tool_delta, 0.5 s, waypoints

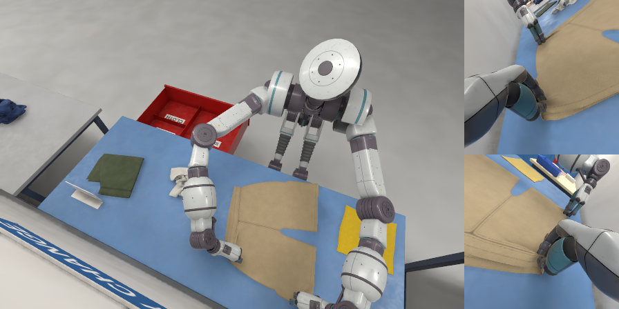R -22 1191 186, 0 100 -1, 93 0 -36, 0, tips 22 52 150, 30 72 153, 6 72 153. L 292 1191 -7, 0 100 1, 97 0 -24, 0, tips 23 -53 149, 29 -71 153, 6 -71 152. Base. Camera 2011, -1 84 54, 100 2 0

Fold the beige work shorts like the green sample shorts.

R500502505500500500500t503517494i499486495m501493497 L499498505500500500500t501484494i500516494m501505499 B500500500
